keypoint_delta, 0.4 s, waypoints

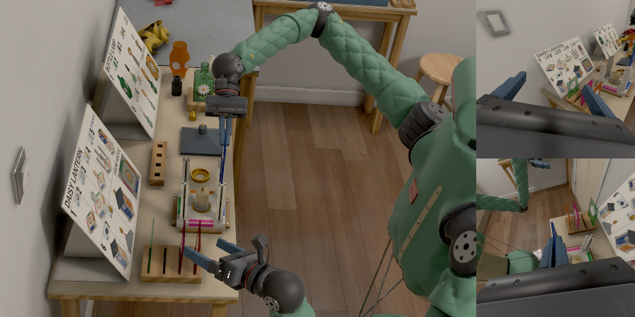R 59 1084 1411, 2 59 -81, -100 0 -3, 4. L 24 1077 1011, -78 11 62, 60 43 67, 110. Camera 2115, 6 63 78, 100 -9 0

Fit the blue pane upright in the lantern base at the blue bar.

R500567500496501500505501500 L500500500500500500500500500
